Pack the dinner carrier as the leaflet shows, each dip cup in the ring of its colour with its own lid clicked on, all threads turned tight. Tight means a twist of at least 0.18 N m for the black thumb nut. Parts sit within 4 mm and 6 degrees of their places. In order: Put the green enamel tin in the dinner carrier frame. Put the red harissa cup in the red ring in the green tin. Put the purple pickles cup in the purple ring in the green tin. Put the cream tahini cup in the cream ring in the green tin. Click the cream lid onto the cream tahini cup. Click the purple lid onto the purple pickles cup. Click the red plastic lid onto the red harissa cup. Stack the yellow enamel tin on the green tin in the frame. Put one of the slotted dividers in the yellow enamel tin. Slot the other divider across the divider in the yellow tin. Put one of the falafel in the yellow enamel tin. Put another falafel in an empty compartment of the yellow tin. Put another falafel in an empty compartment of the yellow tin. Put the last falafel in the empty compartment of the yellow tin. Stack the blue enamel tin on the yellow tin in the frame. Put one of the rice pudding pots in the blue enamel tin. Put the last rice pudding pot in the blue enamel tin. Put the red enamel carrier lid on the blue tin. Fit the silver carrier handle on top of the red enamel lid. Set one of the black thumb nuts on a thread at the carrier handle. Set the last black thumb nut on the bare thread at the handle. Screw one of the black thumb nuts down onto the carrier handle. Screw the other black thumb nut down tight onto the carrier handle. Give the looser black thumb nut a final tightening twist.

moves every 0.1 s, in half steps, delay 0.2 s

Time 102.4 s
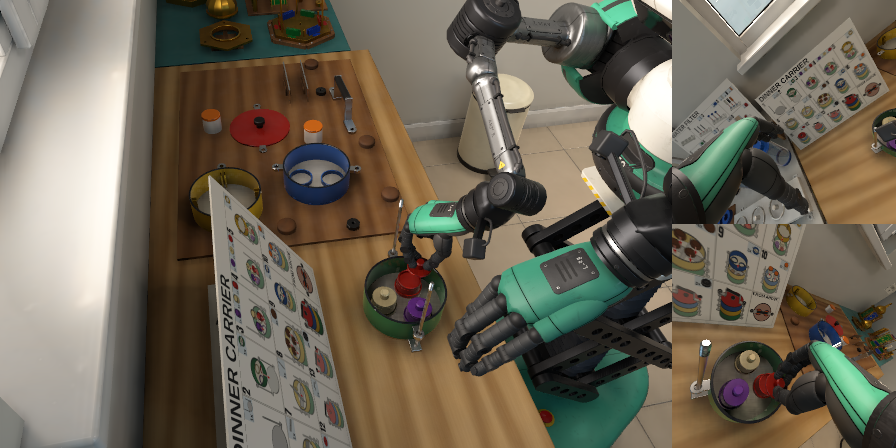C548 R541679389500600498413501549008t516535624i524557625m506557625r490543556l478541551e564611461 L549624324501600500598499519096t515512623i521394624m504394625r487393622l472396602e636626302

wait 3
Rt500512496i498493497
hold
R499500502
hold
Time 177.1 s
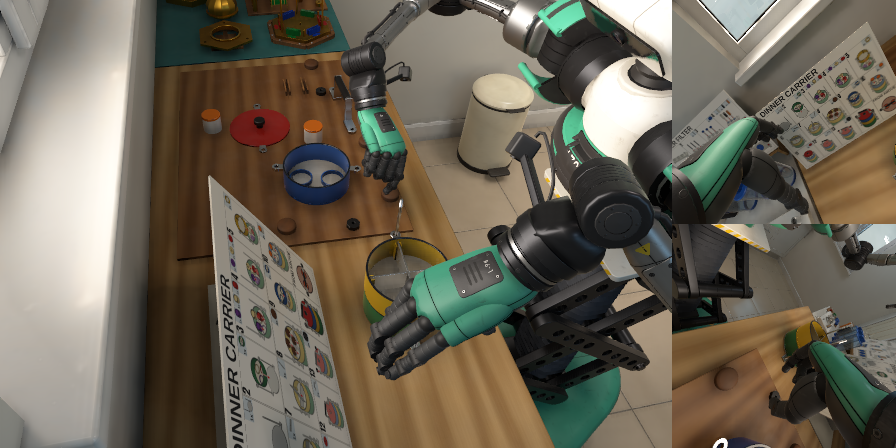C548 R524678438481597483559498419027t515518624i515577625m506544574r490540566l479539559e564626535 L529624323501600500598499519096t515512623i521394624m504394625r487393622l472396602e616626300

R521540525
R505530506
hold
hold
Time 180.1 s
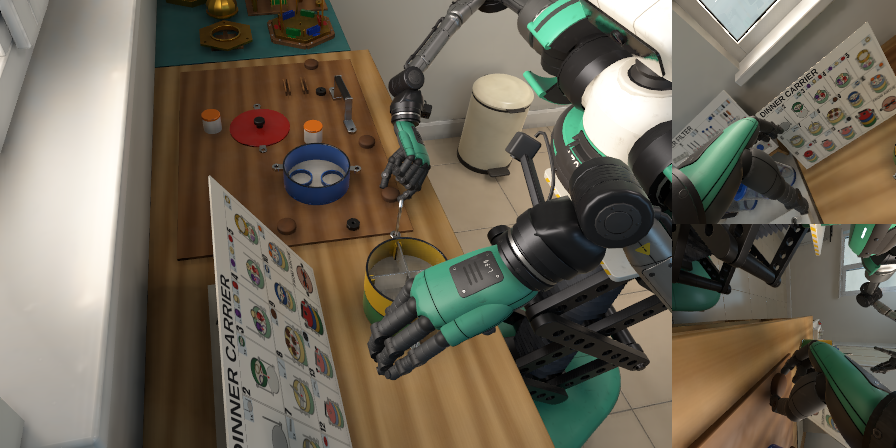C548 R534696450450575456565499424020t515522624i515571625m506544575r490540566l479539560e590631550 L529624323501600499598499519096t515512623i521394624m504394625r487393622l472396602e616626300

Rt501506499i501493499m500500497r500500497l501500497
Rt501507499i501492499m500500497
Rm500500497r500500497
Rt500508499m500500497r500500497l500500498
Rm500500497r500500497l500500498
Rm500500497r500500497l500500498
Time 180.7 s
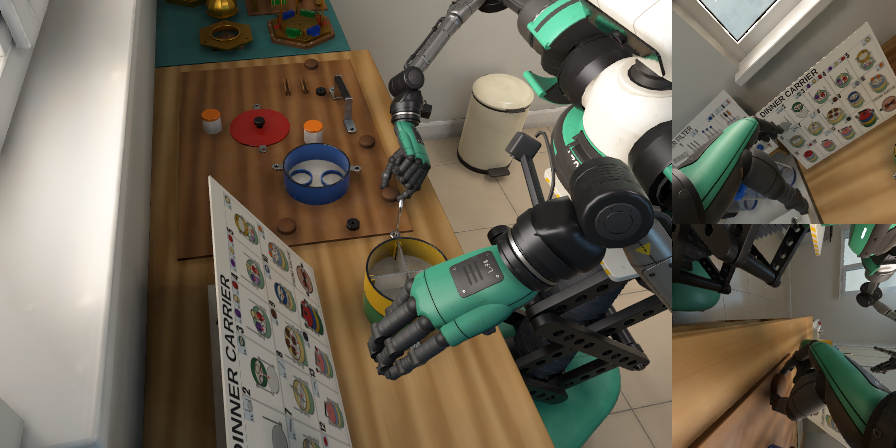C548 R534696450450575456565499424018t515523624i516570625m506544571r490540563l479539557e590631550 L529624323501600499598499519096t515512623i521394624m504394625r487393622l472396602e616626300

Rm500500497l500501498
R500496500
R500476500m500500497r500501498l500501498
R497452498501502498500
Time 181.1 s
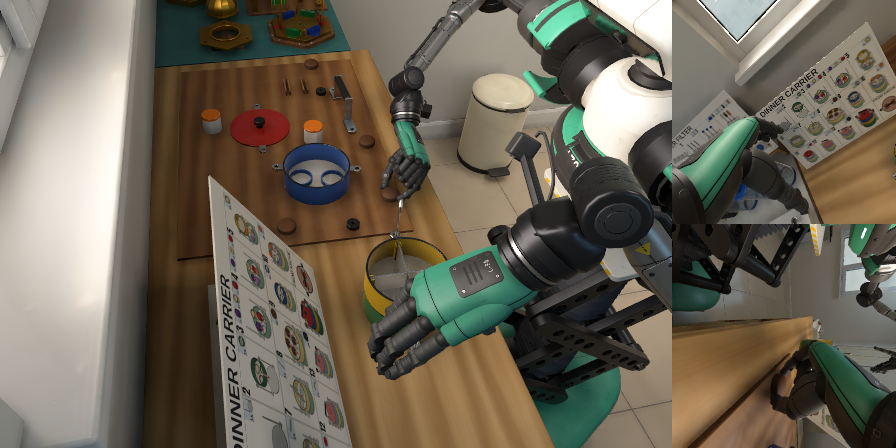C548 R534696450450575456565499424018t515524624i516570626m506544567r491540560l479540554e590631550 L529624323501600499598499519096t515512623i521394624m504394625r487393622l472396602e616626300

R478436479504510495500
R458434456506520489500m500501499r499501499l500501499
R441444439507528483500e418492469
R433454433507534480500
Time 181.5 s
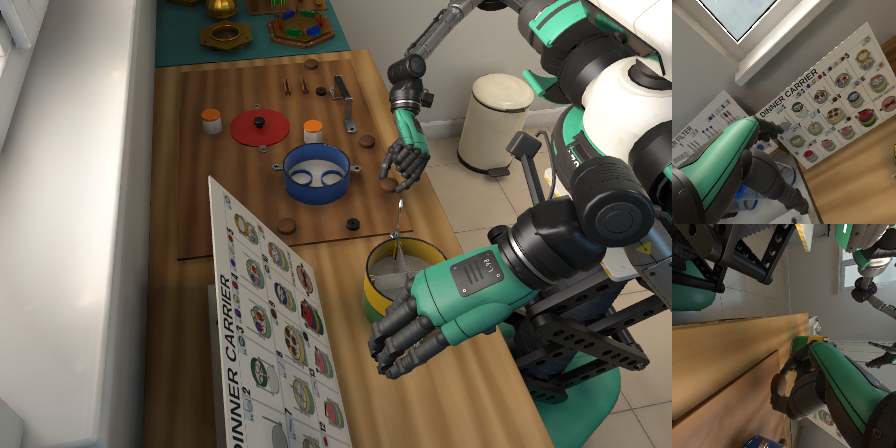C548 R533688449450576458563499423018t515524624i516570626m506544565r491541558l479541553e590630550 L529624323501600499598499519096t515512623i521394624m504394625r487393622l472396602e616626300

R429460431507536480500
R429460431507536480500
R432460430509534482500
R437462431507534480500
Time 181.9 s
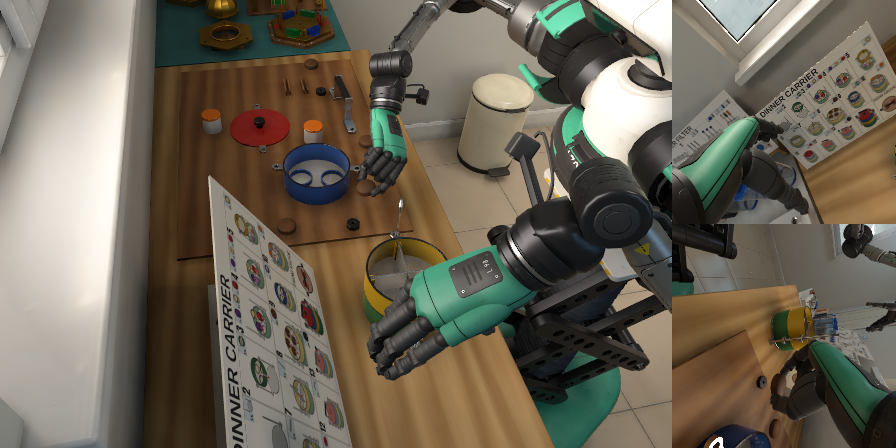C548 R519678435454585474543496410018t515524624i516570626m506545564r490541557l478541552e573628542 L529624323501600499598499519096t515512623i521394624m504394625r487393622l472396602e616626300

R447466434507536480500e432466427
R457468436504536481500e443462428
R472470440503536480500t501506498r500501500
R484472441500536480500
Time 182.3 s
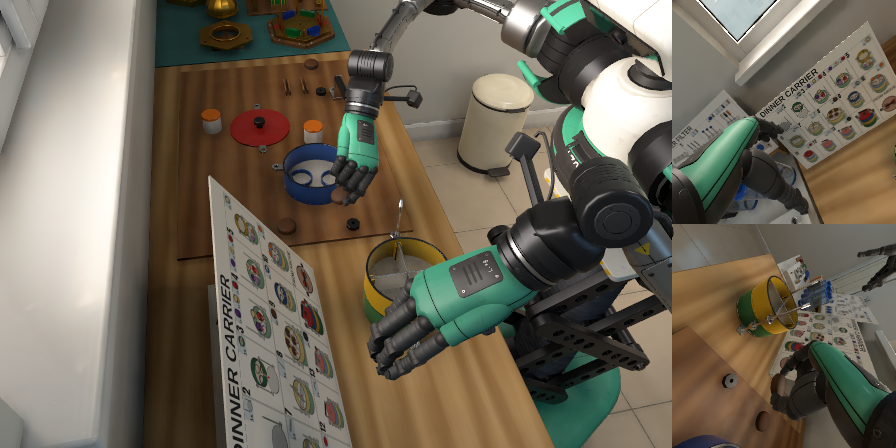C548 R507671422462592489520497402018t515524624i516570626m506545564r490541557l478542552e557623528 L529624323501600499598499519096t515512623i521394624m504394625r487393622l472396602e616626300

R496476445500536480500
R506480448500534480500
R518482449498534479500
R528484451497534480500e486472458
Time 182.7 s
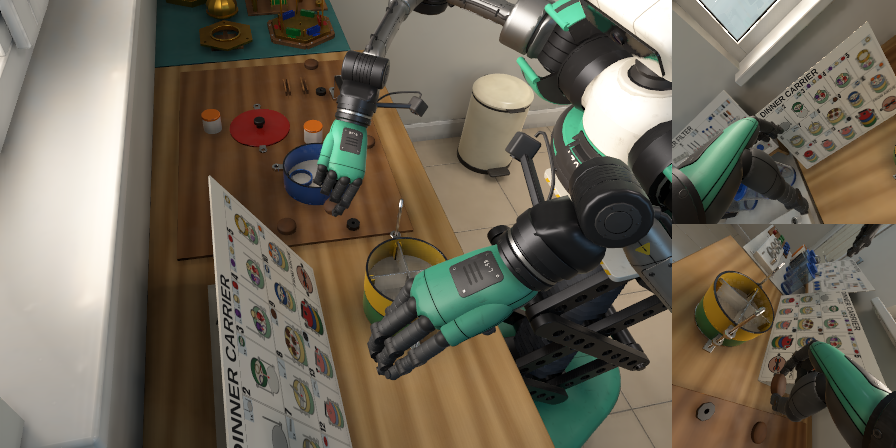C548 R505666411474597498495497400018t515524624i516570626m506545564r490542557l478542552e549616515 L529624323501600499598499519096t515512623i521394624m504394625r487393622l472396602e616626300

R539486454494534481500e492470464
R546488457494534481500e495468469
R551488458494536481500
R554488458494536481500
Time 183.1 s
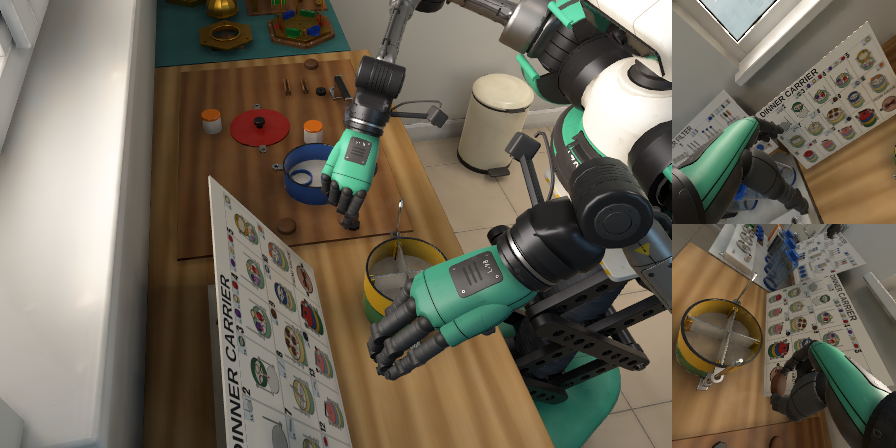C548 R510663402486599501475497403018t515524624i516570626m506545564r490542557l478542552e546611507 L529624322501600499598499519096t515512623i521394624m504394625r487393622l472396602e616626300

R554490458494534478500
R550494460493532480500
R536512472495524486500
R519528484498514493500
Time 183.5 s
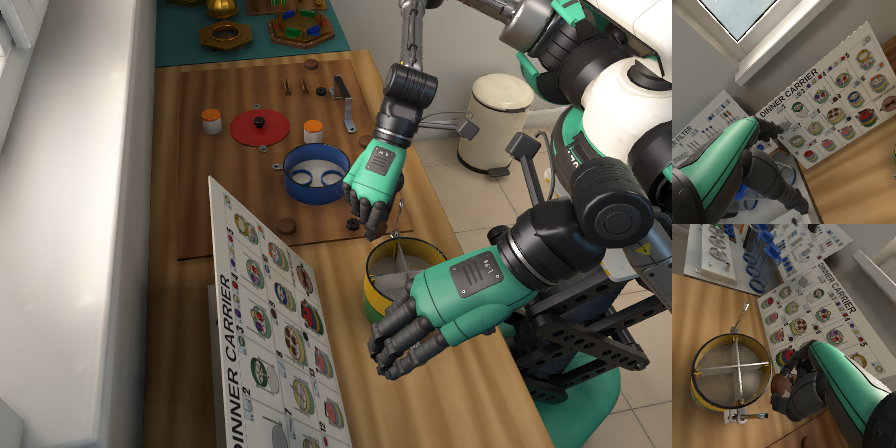C548 R523661393502600498450499413018t515524624i516570626m506545564r490542557l478542552e545606501 L529624322501600499598499519096t515512623i521394624m504394625r487393622l472396602e616626300

R509528494
R501512498500500497500
hold
R499498502500500500500
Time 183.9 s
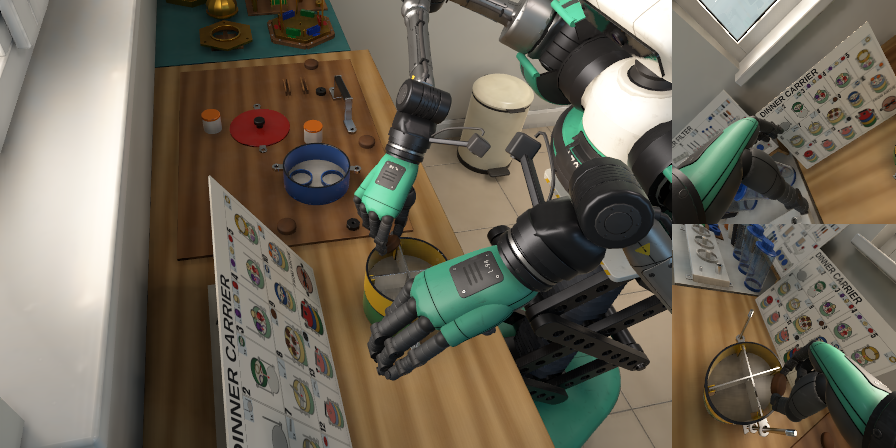C548 R527666390507600496443501418018t515524624i516570626m506545564r490542557l478542552e544606497 L529624323501600499598499519096t515512623i521394624m504394625r487393622l472396602e616626300

hold
hold
hold
R496516499498500499500t502506499e498502499
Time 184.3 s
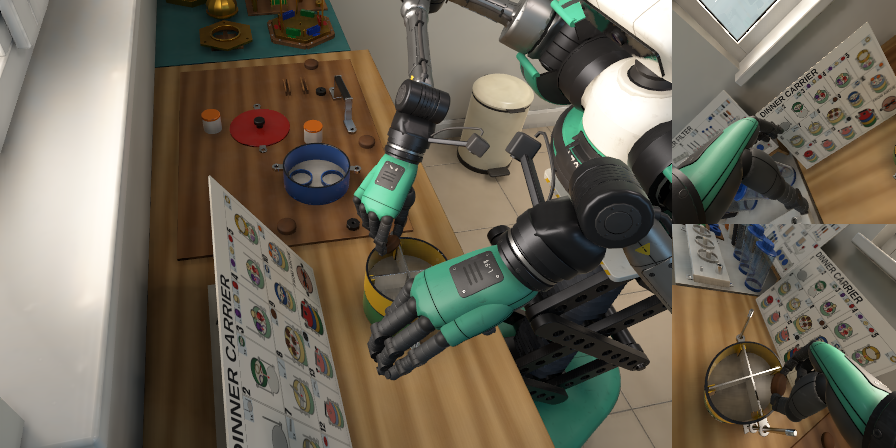C548 R527666390507600496443501418018t515524624i516570626m506545564r490542557l478542552e544606497 L529624323501600499598499519096t515512623i521394624m504394625r487393622l472396602e616626300

R493532500
R493546500497500500500
R496548502
R499546502
R499538502
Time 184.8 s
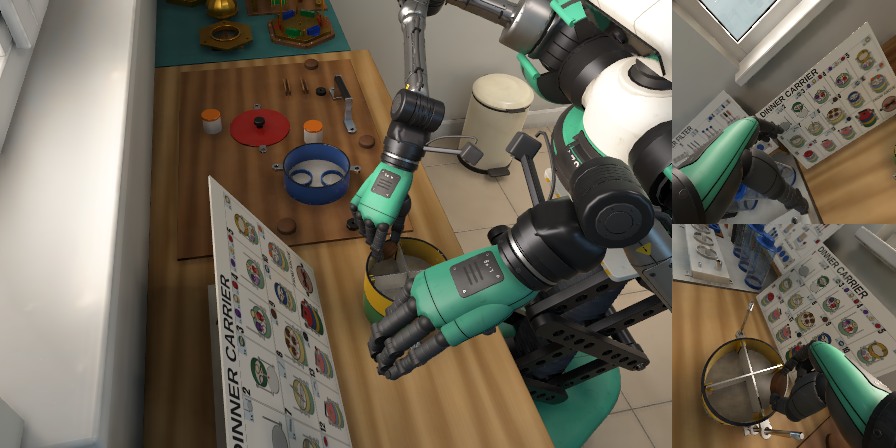C548 R526670390508600495443501418018t516524624i516570626m506545564r490542557l478542552e543608497 L529624323501600500598499519096t515512623i521394624m504394625r487393622l472396602e616626300

R500530500
R500518500
R499510502t499506499i500493498
hold
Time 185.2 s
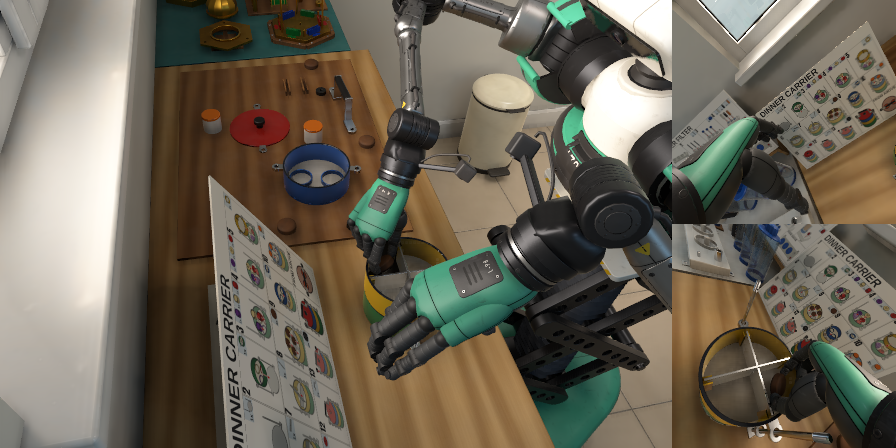C548 R525678390507600495443500418018t517524624i516570626m506545564r490542557l478542552e542612496 L529624323501600499598499519096t515512623i521394624m504394625r487393622l472396602e616626300

hold
R502502501
hold
hold
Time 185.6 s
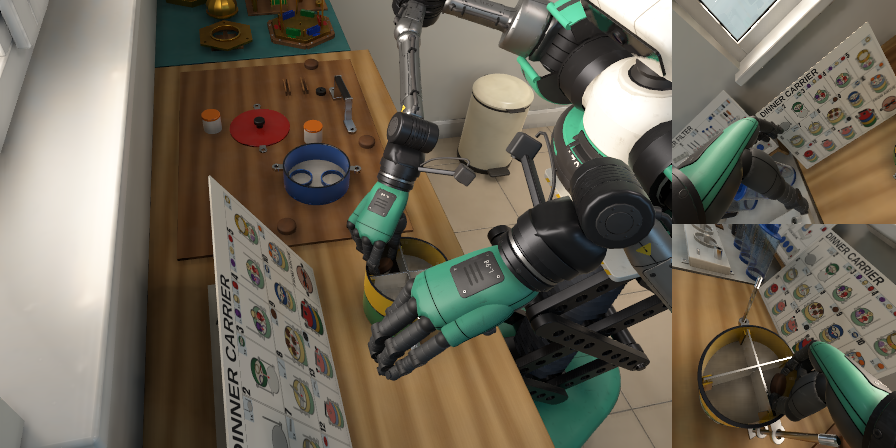C548 R525680390507600495443500418018t517524624i515569625m506545564r490542557l478542552e542613496 L529624322501600500598499519096t515512623i521394624m504394625r487393622l472396602e616626300

R500502503500500500500t499503500i501497500
Rt500499500i500499500
Ri500501500
Rt500497500i500501500
hold
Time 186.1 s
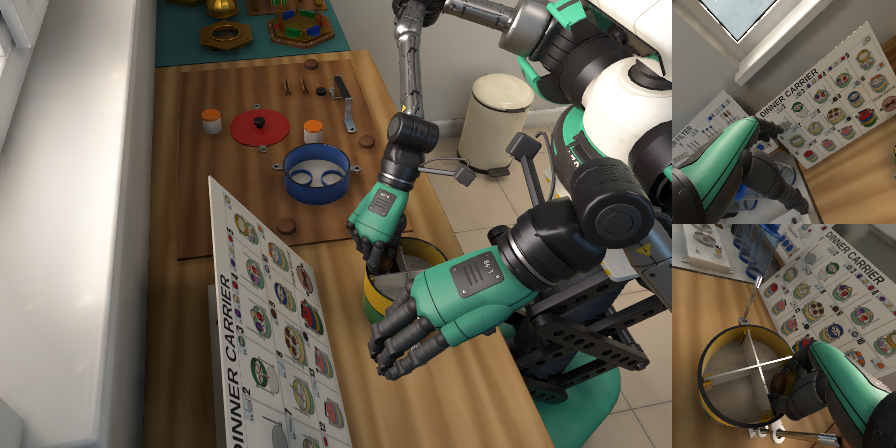C548 R525680390507600495442500418019t517524624i514570625m506545564r490542557l478542552e542613496 L529624322501600500598499519096t515512623i521394624m504394625r487393622l472396602e616626300

R500498500e501492498
R500478500
R500452500t499496500
R496420502500498500500i500501499
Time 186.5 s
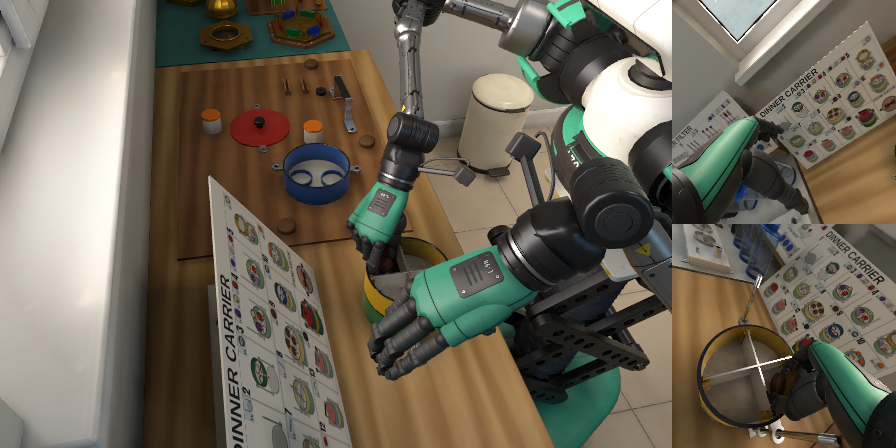C548 R525680390507600495442500418019t518524624i515571625m506545564r490542557l478542552e542612496 L529624322501600499598499519096t515512623i521394624m504394625r487393622l472396602e616626300

R490410507502494501500t499499500m500499503r500500502l500500502
R462434522502484507500t499500500i500501500m500499505l500498504
R433474537503474510500m500500506r500498506l500499503e504512525
R416510547504468511500t499500500m500500506l501498504e499528524
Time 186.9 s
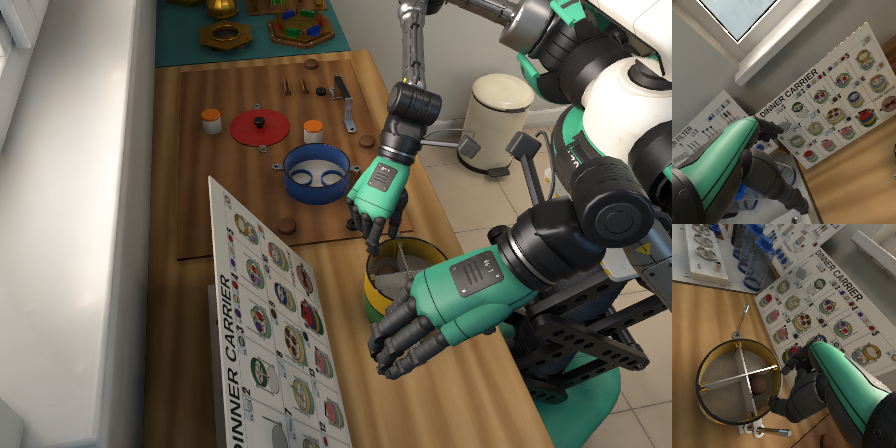C548 R524667390507600495444500417023t517521624i515572625m506545565r490542558l478542552e544608498 L529624323501600499598499519096t515512623i521394624m504394625r487393622l472396602e616626300

R412530549504468511500m500500505r500499505l501499504
R416540550505466514500t499500500r500500502l501499503
R422542552504464515500r500500502
R431542556504464515500m500500501l500500501
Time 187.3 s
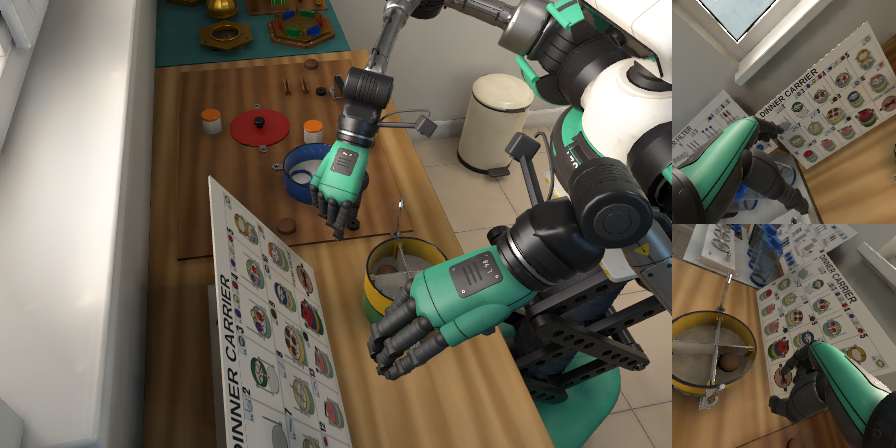C548 R509666398501600499461499408023t516520624i515573625m506544572r490540564l479539557e544612502 L529624323501600499598499519096t515512623i521394624m504394625r487393622l472396602e615626300

R442544559503464517500
R450542560503464517500
R458542564501464516500e508534523
R464542563501464516500
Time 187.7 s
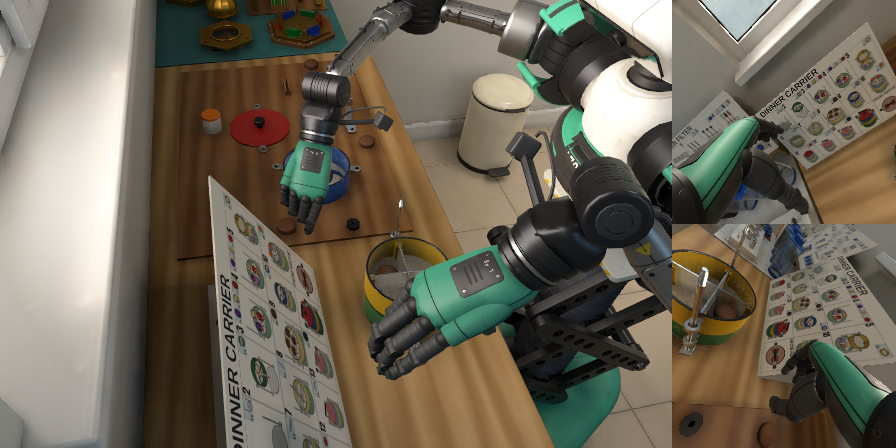C548 R493676411489599499487498401023t515520624i515573625m506543574r490540566l478539559e543622506 L529624323501600499598499519096t515512623i521394624m504394625r487393622l472396602e615626300

R468540561501464516500
R476534549501470513500
R483524537500478510500
R490514520
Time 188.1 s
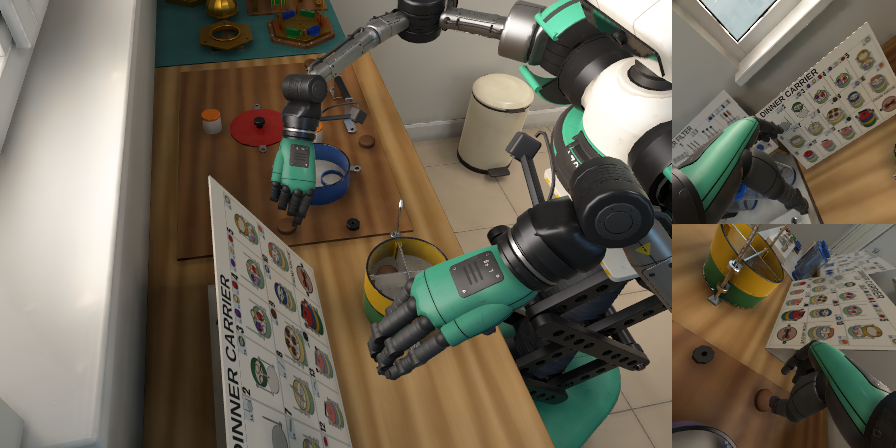C548 R485684423479598496511498401023t515520624i515573625m506543574r490540566l478539559e545629510 L529624323501600499598499519096t515512623i521394624m504394625r487393622l472396602e616626300

R497506508500496503500
hold
R500498500
hold
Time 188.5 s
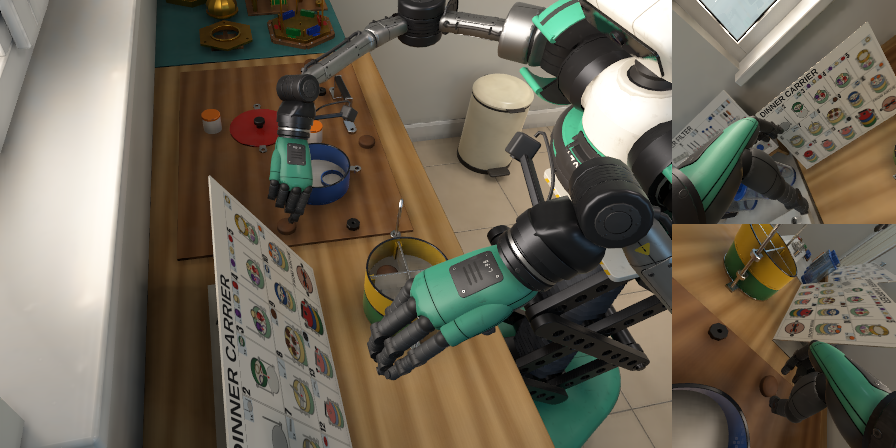C548 R483687426476597494518498402023t515520624i515573625m506543574r490540566l478539559e546632512 L529624323501600499598499519096t515512623i521394624m504394625r487393622l472396602e616626300

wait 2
R503502500498500509500t500496500i500505500
R504508498497500518500
R506516499495502526500
R504520498495502534500e519500534
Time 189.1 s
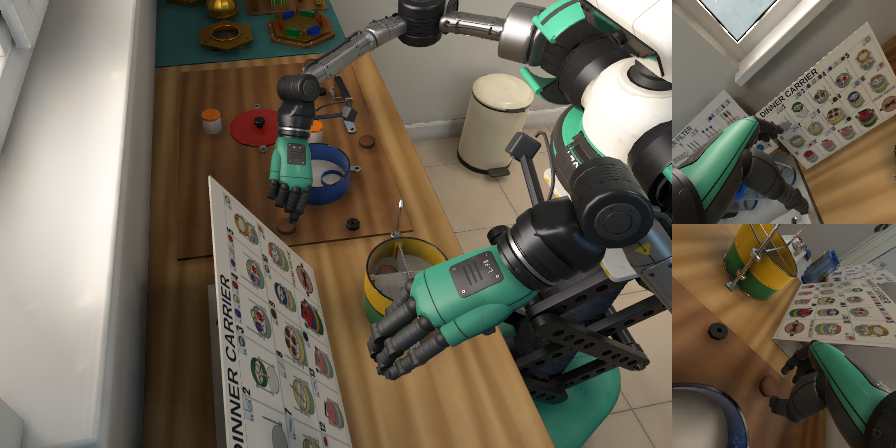C548 R483687426474596494519499402024t515520624i515574625m506544574r490540566l478539559e546632512 L529624322501600500598499519096t515512623i521394624m504394625r487393622l472396602e616626300

R506522499494502538500e519500531
R505520496494500538500e520500530
R506520499494500535500
R504520498495500531500
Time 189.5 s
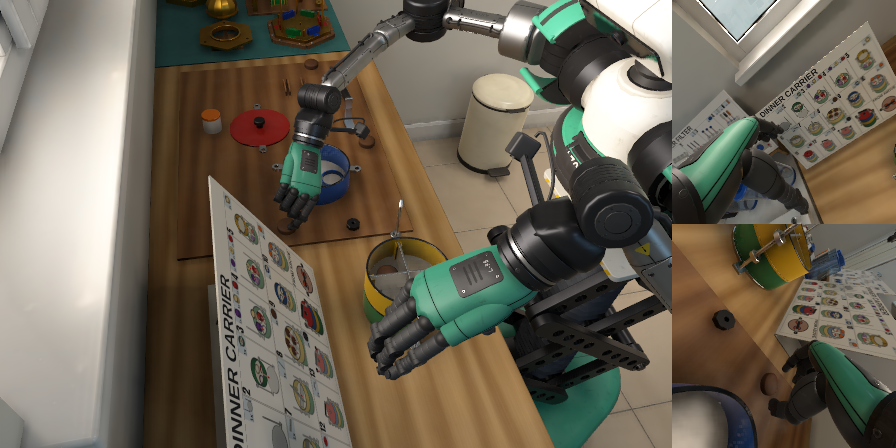C548 R483690426457590492518499402029t515517624i515578625m506544574r490540566l478539559e550633518 L529624323501600500598499519096t515512623i521394624m504394625r487393622l472396602e616626300

R504524498495500521500
R501526498497500510500
R500518500
R500506500
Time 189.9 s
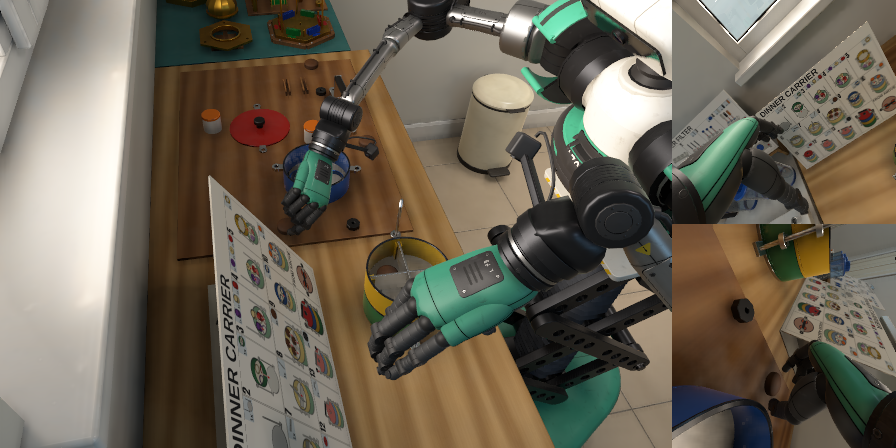C548 R483694425437577488518499402029t515517624i515578625m506544574r490540566l478539559e552634522 L529624323501600500598499519096t515512623i521394624m504394625r487393622l472396602e616625300

hold
hold
Rt500506500i500495500
hold
Ri500495500
